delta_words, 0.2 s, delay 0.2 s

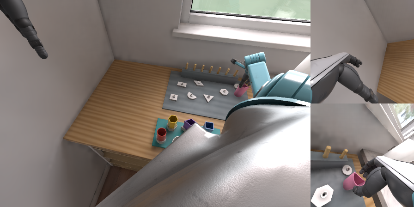R 506 555 541, 0 100 0, 89 0 46, 40, tips 15 19 124, 21 75 125, 4 74 125. L -266 160 288, 0 100 0, 64 0 -77, 96, tips 15 12 123, 21 -106 124, 4 -106 125. Base. Head -40 54. Camera 659, 0 81 59, 100 0 0

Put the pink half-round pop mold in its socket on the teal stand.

R down 17 away 1 tipaway 0 close 29t500508500i500493500m501495500 L right 0 B500500500 E501499
